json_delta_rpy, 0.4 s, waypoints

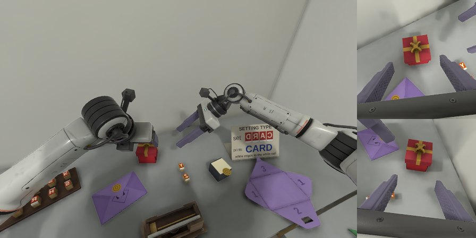R 565 -198 885, 25 65 -72, 93 -36 0, 82. L 546 -40 918, 53 -21 -82, -36 -93 0, 100. Base. Camera 152 -32 1283, 76 -29 -58, -36 -93 0

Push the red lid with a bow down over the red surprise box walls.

{"done": true}
